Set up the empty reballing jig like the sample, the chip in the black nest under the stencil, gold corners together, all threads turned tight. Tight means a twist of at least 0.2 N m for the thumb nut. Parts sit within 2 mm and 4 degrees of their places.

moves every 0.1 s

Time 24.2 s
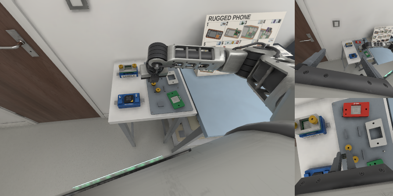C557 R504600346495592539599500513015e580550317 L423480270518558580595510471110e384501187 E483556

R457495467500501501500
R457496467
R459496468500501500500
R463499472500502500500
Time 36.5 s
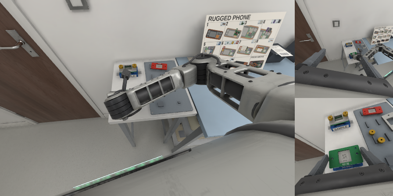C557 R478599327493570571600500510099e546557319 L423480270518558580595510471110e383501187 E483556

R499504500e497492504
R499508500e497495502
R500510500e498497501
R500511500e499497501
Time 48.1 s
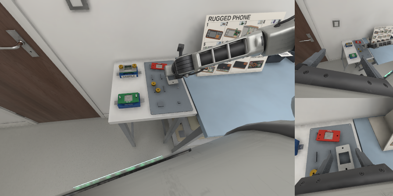C557 R536603366503575566598486511070e594525314 L423480270518558580595510471110e383501187 E483556

R499506500
R499501500
hold
hold
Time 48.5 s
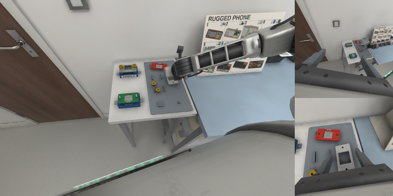C557 R536604366503575567598485511070e594526314 L423480270518558580595510471110e383501187 E483556

R500503500
R500507500
R500511499
R500513499
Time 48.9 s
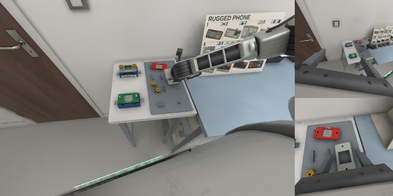C557 R536608366503575567598486511070e593527314 L423480270518558580595510471110e383501187 E483556

R500512499499500500500
R500508499
R500504500
hold
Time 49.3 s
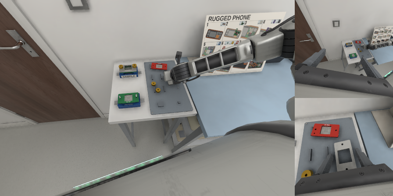C557 R536611366503575566598486511070e592529315 L423480270518558580595510471110e383501187 E483556

hold
R500500500500500500460
R500500500500500500460
R500500500500500500460
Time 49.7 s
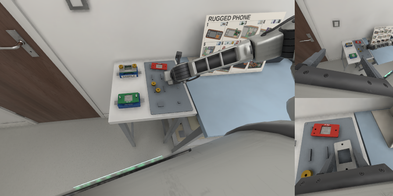C557 R536611366503575566598486511055e592529315 L423480270518558580595510471110e383501187 E483556

R500500500500500500490
R500500500500500500490
R500500500500500500490
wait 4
R500494500
R499487499500499500500
R495478497500496500500e507486497
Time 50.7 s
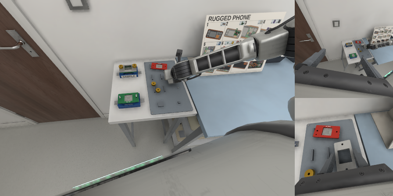C557 R536607365502575566598486513055e593528314 L423480270518558580595510471110e383501187 E483556

R489473494500493501500e507484495
R476477486500484502500e509493494
R464485479499474502500e510500493
R456491473499468503500
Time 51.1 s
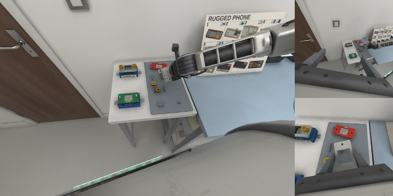C557 R524598358482576563591488541055e597524312 L423480270518558580595510471110e383501187 E483556

R451494469498465503500e503503499
R451495468498465503500
R452495468498465503500
R453495467497464502500e486495509
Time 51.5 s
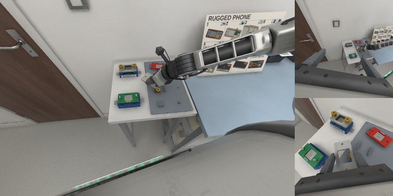C557 R502596344450576542558493581055e595524313 L423480270518558580595510471110e384501187 E483556

R453496465497464502500e476488514
R456495467497466502500e470483516
R460496469497468501500e461474517
R465498473498472500500e458476515
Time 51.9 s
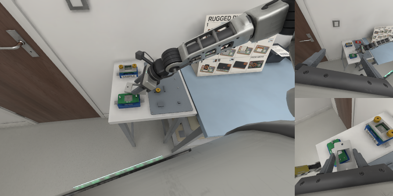C557 R484595331436576509512498599055e583517320 L423480270518558580595510471110e383501187 E483556

R470502478499476500500e468493511
R479505483498483500500e482507507
R490506490499491500500e491509504
R497504496500496500500e499506501
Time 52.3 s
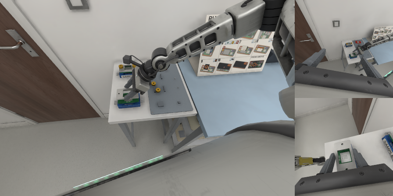C557 R476597325436576494491500600055e573516323 L423480270518558580595510471110e384501187 E483556

R500502499e501503500
Re501500500
hold
hold
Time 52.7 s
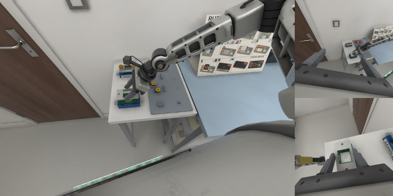C557 R476597325436576494490500600055e573517323 L423480270518558580595510471110e384501187 E483556

hold
R500501499499501500500
R499502499
R500506499
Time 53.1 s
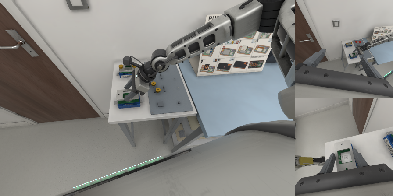C557 R476598325435576494491501600055e573517324 L423480270518558580595510471110e384501187 E483556

R501509500
R501511500
R500510500e499509501
R499507500e503511500
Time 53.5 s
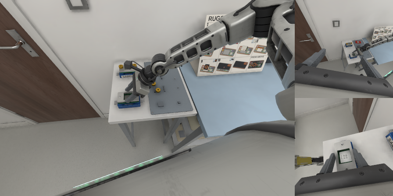C557 R476602325435576494491501600055e572520324 L423480270518558580595510471110e384501187 E483556

R499504500e501510500
R500503500
R500503500
hold
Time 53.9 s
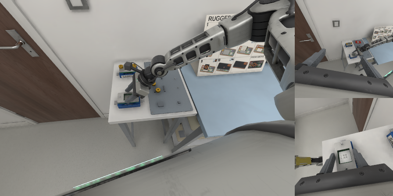C557 R476603325435576494491501600055e572523324 L423480270518558580595510471110e383501187 E483556

hold
hold
R500502499500500500511
hold
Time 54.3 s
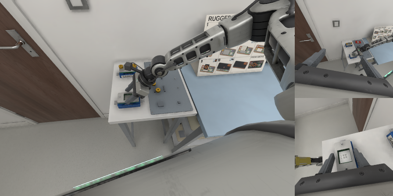C557 R476604325435576494491500600066e572523324 L423480270518558580595510471110e384501187 E483556

hold
hold
R500496500
R501491500
R504485503500498498500
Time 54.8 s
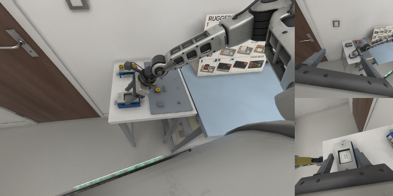C557 R476602324435576494491501600066e573522324 L423480270518558580595510471110e384501187 E483556

R508480507501493495500
R517484514503486489500
R530494523506476483500
R539503530508469479473
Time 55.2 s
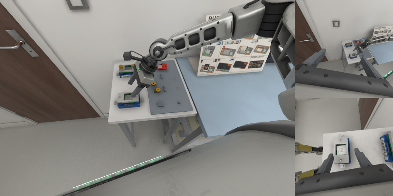C557 R484596331450586486470499596066e575520323 L423480270518558580595510471110e384501187 E483556

R544508535512465477500
R545509538516464477500
R543510538518465479500e483488503
R535512533516471484500
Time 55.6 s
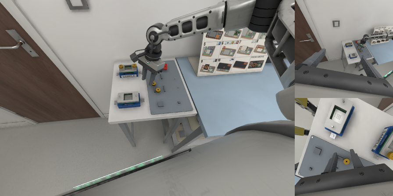C557 R503599346488599489426499568039e570517324 L423480270518558580595510471110e384501187 E483556

R524516524512480490500
R514517514507489494500
R505514505
R501509501501499499500
